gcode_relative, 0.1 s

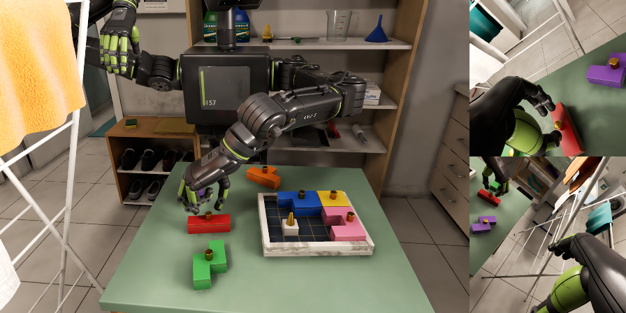R 269 -226 281, 0 0 -100, 100 1 0, 96, tips 15 -12 123, 21 106 124, 4 106 125, -13 107 122, -28 104 102. L 571 24 64, -2 -1 -100, -18 98 -1, 29, tips 15 -25 124, 23 -69 126, 6 -69 125, -10 -40 66, -21 -39 59. Base. Camera 1072 142 446, -88 -10 -47, -11 99 -2

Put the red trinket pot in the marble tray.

T2 G91 G1 X0.0 Y-0.1 Z-3.1 A0.0 B0.0 C0.0 S22.3
T2 M100 (index) 0.0 2.7 1.0
T2 M100 (middle) 0.0 2.5 1.0
